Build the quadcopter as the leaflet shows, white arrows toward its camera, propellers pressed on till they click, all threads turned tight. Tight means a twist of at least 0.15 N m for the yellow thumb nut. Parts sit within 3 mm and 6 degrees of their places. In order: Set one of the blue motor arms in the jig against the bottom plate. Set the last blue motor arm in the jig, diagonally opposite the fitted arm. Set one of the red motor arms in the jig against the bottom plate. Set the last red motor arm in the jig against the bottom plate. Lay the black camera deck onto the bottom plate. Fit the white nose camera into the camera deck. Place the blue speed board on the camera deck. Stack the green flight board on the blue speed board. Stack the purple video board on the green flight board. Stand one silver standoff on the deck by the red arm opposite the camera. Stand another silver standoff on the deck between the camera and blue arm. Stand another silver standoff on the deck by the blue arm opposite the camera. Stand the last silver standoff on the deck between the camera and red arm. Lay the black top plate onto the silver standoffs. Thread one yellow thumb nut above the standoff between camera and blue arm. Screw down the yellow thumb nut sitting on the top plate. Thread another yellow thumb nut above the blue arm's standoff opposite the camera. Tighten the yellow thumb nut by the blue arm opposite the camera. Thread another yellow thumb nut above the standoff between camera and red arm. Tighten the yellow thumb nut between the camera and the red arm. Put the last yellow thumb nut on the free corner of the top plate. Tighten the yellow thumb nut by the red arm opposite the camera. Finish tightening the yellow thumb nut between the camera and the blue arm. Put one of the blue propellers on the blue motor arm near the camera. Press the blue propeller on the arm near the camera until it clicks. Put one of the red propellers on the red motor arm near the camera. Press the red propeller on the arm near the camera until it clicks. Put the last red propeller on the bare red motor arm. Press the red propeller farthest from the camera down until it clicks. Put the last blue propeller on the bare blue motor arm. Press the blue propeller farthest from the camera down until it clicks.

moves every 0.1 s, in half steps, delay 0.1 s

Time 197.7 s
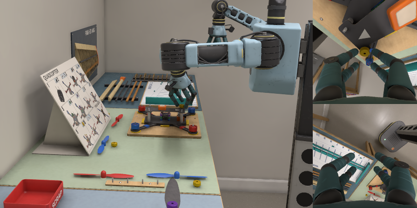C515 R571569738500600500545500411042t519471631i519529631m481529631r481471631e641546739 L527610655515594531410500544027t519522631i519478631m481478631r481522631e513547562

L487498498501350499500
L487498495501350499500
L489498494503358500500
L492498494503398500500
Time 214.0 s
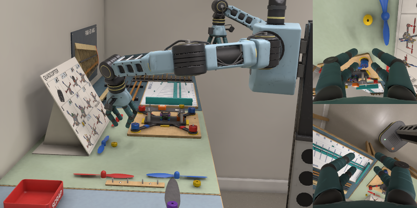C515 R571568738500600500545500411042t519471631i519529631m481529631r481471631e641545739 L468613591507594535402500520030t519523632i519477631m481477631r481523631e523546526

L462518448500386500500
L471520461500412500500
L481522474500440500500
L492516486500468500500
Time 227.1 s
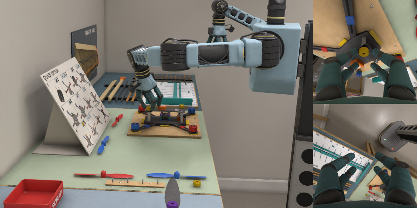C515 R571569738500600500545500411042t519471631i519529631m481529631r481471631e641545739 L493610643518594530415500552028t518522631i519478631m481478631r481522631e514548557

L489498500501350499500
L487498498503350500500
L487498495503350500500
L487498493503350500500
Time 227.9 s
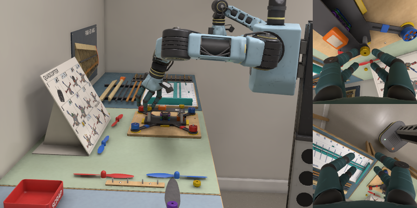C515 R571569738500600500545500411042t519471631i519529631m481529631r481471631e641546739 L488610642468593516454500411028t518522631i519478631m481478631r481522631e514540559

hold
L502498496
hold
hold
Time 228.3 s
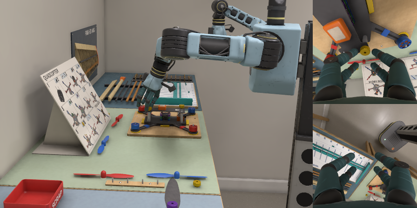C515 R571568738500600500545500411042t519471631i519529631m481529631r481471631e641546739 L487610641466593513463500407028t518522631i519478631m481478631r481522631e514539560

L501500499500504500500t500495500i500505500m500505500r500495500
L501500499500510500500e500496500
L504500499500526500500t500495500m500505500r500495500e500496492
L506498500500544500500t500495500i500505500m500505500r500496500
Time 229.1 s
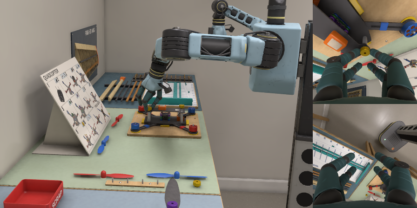C515 R571569738500600500545500411042t519471631i519529631m481529631r481471631e641545739 L489610643479594528421500439016t519516631i519484631m481491628r481508628e514540554

L514498503501646501500t500487495i500519492m500512495r500488494
L517498501501650501500t500487495m500509496r500491496
L516498496503652500500
L516498493503652500500
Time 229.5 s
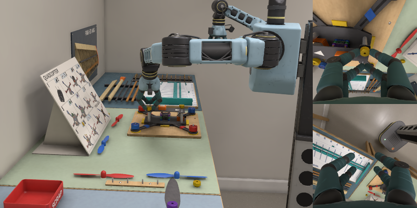C515 R571569738500600500545500411042t519471631i519529631m481529631r481471631e641545739 L492610643507594534402500518015t519516630i519484631m481494627r481505627e514546553

L516498491503652500500
L513498488503652500500
L512498486503652500500
L508498485501650499500
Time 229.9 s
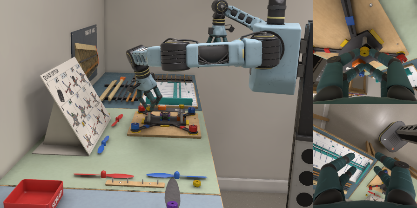C515 R571569738500600500545500411042t519471631i519529631m481529631r481471631e641545739 L495610642531593518450500587015t519515630i519484631m481494627r481505628e514549564

L505498482500650500500
L502498482501652501500
L498498483501652501500
L493496484501652501500
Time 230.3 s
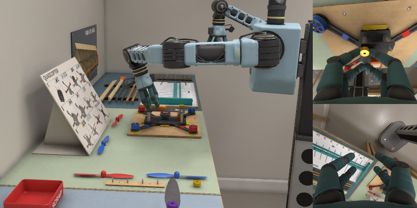C515 R571569738500600500545500411042t519471631i519529631m481529631r481471631e641545739 L495610638534593489533499594015t519515630i519484631m481494627r481505628e516549579

L492498486499650501500
L489498488500650503500
L486498491500652503500
L486496494501652501500
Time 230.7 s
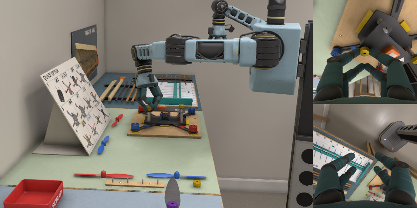C515 R571569738500600500545500411042t519471631i519529631m481529631r481471631e641545739 L493610636513594467593500536015t519515630i519484631m481494627r481505628e517547585

L484498498500652500500e495468483
L484498501500650500500
L486498505500650500500
L487498507500650500500
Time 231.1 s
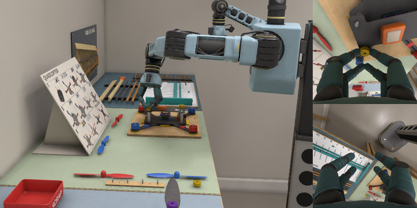C515 R571569738500600500545500411042t519471631i519529631m481529631r481471631e641545739 L490610636483593469588500453015t519516630i519484631m481494627r481505628e516542580

L490498510500650500500
L494498511500644500500
L497496508500602500500
L498496504500556500500
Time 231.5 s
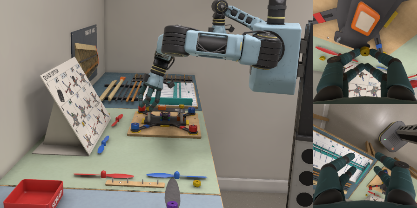C515 R571569738500600500545500411042t519471631i519529631m481529631r481471631e641545739 L488610639466593490527500404015t519516630i519484631m481494627r481505628e514538571

hold
L501498499
hold
hold
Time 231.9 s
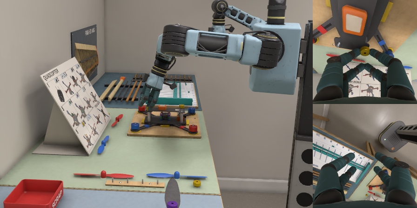C515 R571569738500600500545500411042t519471631i519529631m481529631r481471631e641545739 L488610639465593493518499402015t519516630i519484631m481494627r481505628e514538569

L501498499501494499500t500494498i500510496m500504498r500496498
L502498496501488499500t500501500i500501500m500499500r500499500
L502498496500474500500t500502500i500498500m500498500r500502500
L503498494500458500500t500504500i500496500m500496500r500504500
L506498492500430500500t500505500i500494500m500492501r500510501
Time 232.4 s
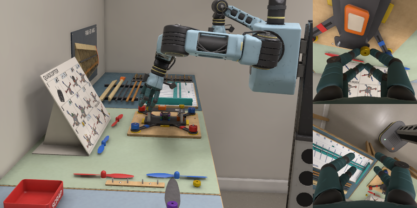C515 R571569738500600500545500411042t519471631i519529631m481529631r481471631e641545739 L488610639466593490527500404019t519518631i519482631m481492628r481507628e514538571

L506498489501406501500t500505500i500495500m500490502r500512502
L510500488500380500500t500502500i500497500m500490503r500511503
L513500488500364500500m500493502r500508502
L516500491499356501500t500499500m500495501
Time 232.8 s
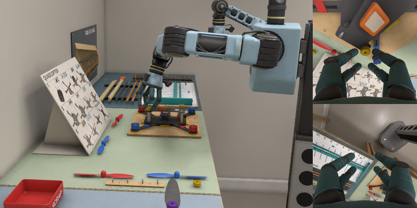C515 R571569738500600500545500411042t519471631i519529631m481529631r481471631e641545739 L489610637477594474574500433029t519523631i519478631m481482630r481518630e516541579

L517498492499352501500m500497501r500503501
L519498496499352501500
L517498498500350500500
L516500502499350501500
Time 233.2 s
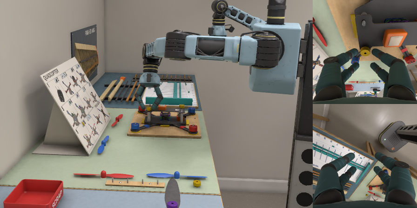C515 R571569738500600500545500411042t519471631i519529631m481529631r481471631e641545739 L492610636504593465599500511028t519522631i519478631m481478631r481521631e517546585

L515500505499352501500
L513500507499352501500
L511500509500352500500
L507498510500350500500
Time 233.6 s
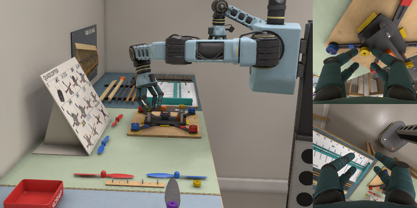C515 R571569738500600500545500411042t519471631i519529631m481529631r481471631e641545739 L495610638529594480557500582028t519522631i519478631m481478631r481522631e516549581

L505498511500350500500
L501498513500350500500e487502410
L498498513500350500500r500502500e490492408
L494498511501348499500
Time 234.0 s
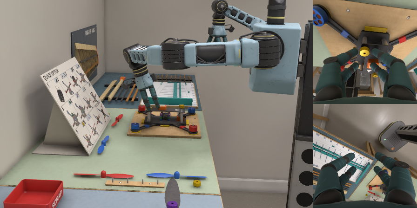C515 R571569738500600500545500411042t519471631i519529631m481529631r481471631e641546739 L495610641532594512464500593028t519522631i519478631m481478631r481521631e514549567

L491498508501348499500
L489498505501350499500
L489498502501350499500
L489500502501350499500
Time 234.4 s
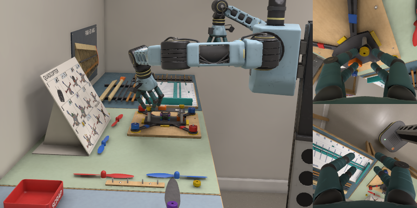C515 R571568738500600500545500411042t519471631i519529631m481529631r481471631e641546739 L493610643515594531410500543028t519522631i519478631m481478631r481522631e514546555

L489498500503350500500
L487498495503350500500
L489498491503350500500
L489498488500348500500
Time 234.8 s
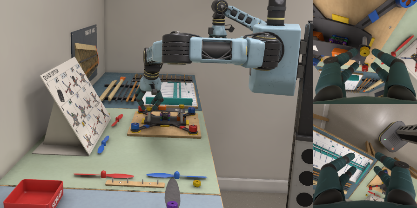C515 R571569738500600500545500411042t519471631i519529631m481529631r481471631e641546739 L490610643486594532408500460028t519522631i519478631m481478631r481522631e514541553

L492498488500356500500
L495498491501396501500
L497498494501442501500
L499498496501478501500
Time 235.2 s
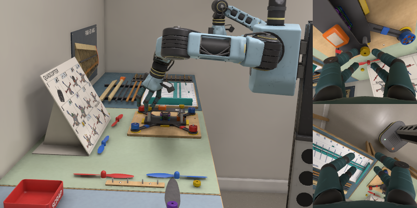C515 R571569738500600500545500411042t519471631i519529631m481529631r481471631e641546739 L488610641468594514458500409028t519522631i519478631m481478631r481522631e514539560

hold
hold
hold
L501500499500504500500t500496500i500505500m500505500r500495500
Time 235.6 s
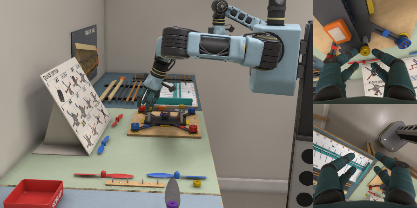C515 R571568738500600500545500411042t519471631i519529631m481529631r481471631e641546739 L488610641467593513463500407028t519522631i519478631m481478631r481522631e514539560

L503500497500512500500
L503500497500526500500t500496500
L504498499500544500500t500496500i500505500m500505500r500495500
L506498503500570500500t500499500i500502500m500502500r500498500e502498470
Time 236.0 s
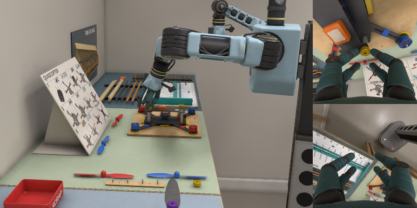C515 R571569738500600500545500411042t519471631i519529631m481529631r481471631e641546739 L488610641468593516455500411020t519518631i519482631m481483631r481518631e514539558

L507498504500594500500t500495498i500509497m500508497r500492497
L511498506501618499500t500491496i500516493m500514494r500486494
L513500505501636499500t500488495i500519491m500517492r500483492
L516498502503646500500i500518492r500488494
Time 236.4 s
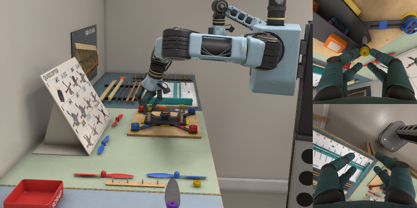C515 R571569738500600500545500411042t519471631i519529631m481529631r481471631e641546739 L489610643482594529415500447016t519516630i519484631m481492628r481508628e514541553

L516498499503650500500t500488496i500519492m500509496r500491496
L516498496503650500500
L516498493503652500500r500492497
L514498492503652500500
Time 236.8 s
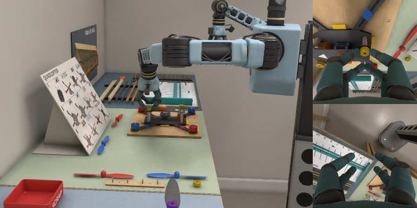C515 R571568738500600500545500411042t519471631i519529631m481529631r481471631e641546739 L492610643510594533404501528015t519515630i519484631m481494627r481506627e514547555

L513498488503652500500
L512498486503652500500
L509498483501652501500
L506498483500652500500
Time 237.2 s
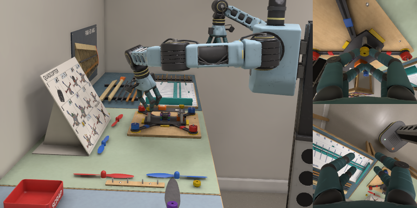C515 R571569738500600500545500411042t519471631i519529631m481529631r481471631e641546739 L495610641533593514459500591015t519515630i519483631m481494627r481506627e514550568

L501498483500650500500
L498498483500650500500
L495498483501652501500e516484570
L492498486500652503500e516478549
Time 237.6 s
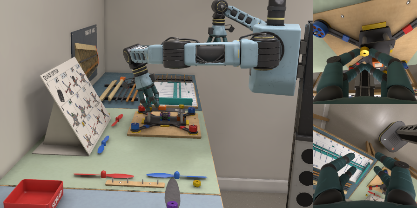C515 R571569738500600500545500411042t519471631i519529631m481529631r481471631e641546739 L495610638533593485543499590015t519515630i519483631m481494627r481506627e516549582

L488498487500652503500
L486498491499650501500
L485498492500650500500
L485496495500650500500
